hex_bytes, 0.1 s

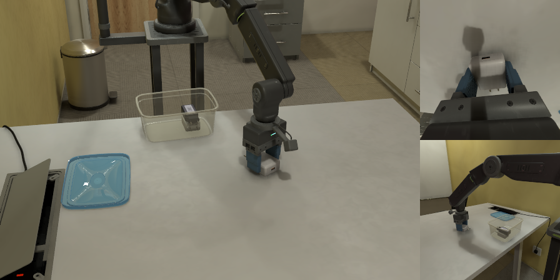R 128 699 1120, 0 100 1, -76 1 -65, 53. Camera 721, 0 50 87, 100 0 0

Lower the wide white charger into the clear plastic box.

7B18117447F38058348CB
